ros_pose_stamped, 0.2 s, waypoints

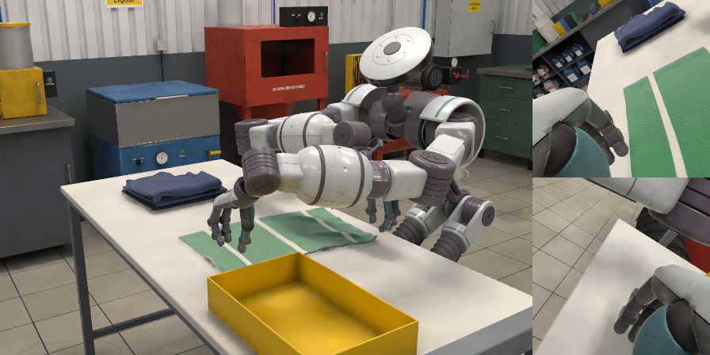R 518 299 73, -1 -2 -100, 11 99 -2, 41, tips 21 27 153, 30 88 155, 6 88 155. L 945 224 91, 0 -8 -100, -17 98 -7, 40, tips 22 -28 153, 30 -88 154, 6 -88 154. Base. Camera 1619 1398 658, -53 -80 -29, -83 55 -1
right_pose: {position: {x: 0.5177, y: 0.2986, z: 0.0727}, orientation: {x: -0.056, y: -0.998, z: 0.012, w: 0.006}}
right_gripper: {position: 0.0406}
right_thumb: {thumb_x: 0.0214, thumb_y: 0.0273, thumb_z: 0.1529}
right_index: {index_x: 0.0300, index_y: 0.0882, index_z: 0.1545}
right_middle: {middle_x: 0.0057, middle_y: 0.0884, middle_z: 0.1546}
left_pose: {position: {x: 0.9449, y: 0.2236, z: 0.0910}, orientation: {x: 0.087, y: -0.996, z: 0.038, w: 0.004}}
left_gripper: {position: 0.0401}
left_thumb: {thumb_x: 0.0217, thumb_y: -0.0279, thumb_z: 0.1529}
left_index: {index_x: 0.0298, index_y: -0.0885, index_z: 0.1542}
left_middle: {middle_x: 0.0060, middle_y: -0.0884, middle_z: 0.1544}
base: {forward: 0.0000, left: 0.0000, turn_left: 0.000}

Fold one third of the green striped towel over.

right_pose: {position: {x: 0.5207, y: 0.3002, z: 0.0987}, orientation: {x: -0.073, y: -0.997, z: 0.007, w: 0.003}}
right_gripper: {position: 0.0405}
right_thumb: {thumb_x: 0.0211, thumb_y: 0.0268, thumb_z: 0.1528}
right_index: {index_x: 0.0299, index_y: 0.0885, index_z: 0.1543}
right_middle: {middle_x: 0.0064, middle_y: 0.0890, middle_z: 0.1540}
left_pose: {position: {x: 0.9445, y: 0.2207, z: 0.1110}, orientation: {x: 0.108, y: -0.994, z: 0.033, w: -0.001}}
left_gripper: {position: 0.0405}
left_thumb: {thumb_x: 0.0217, thumb_y: -0.0280, thumb_z: 0.1529}
left_index: {index_x: 0.0298, index_y: -0.0884, index_z: 0.1542}
left_middle: {middle_x: 0.0060, middle_y: -0.0882, middle_z: 0.1541}
base: {forward: -0.0001, left: 0.0001, turn_left: 0.000}
